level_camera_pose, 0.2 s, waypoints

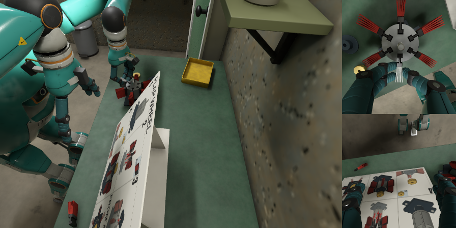R -196 372 306, 0 100 0, 13 0 99, 126, tips 0 -75 146, 12 74 147, -12 74 147. L -155 513 593, 0 100 -1, -57 0 -82, 6, tips 0 13 145, 12 -10 147, -12 -11 147. Base. Camera 591, 5 77 64, 100 -6 0
R451593327500600500513500599126t500500500i500500500m500500500 L461628398500600499443500418006t500500500i500500500m500500500 B500500500

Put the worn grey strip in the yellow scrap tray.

L461626398500600499444500417000t500488495i500509496m500509496 B499500500
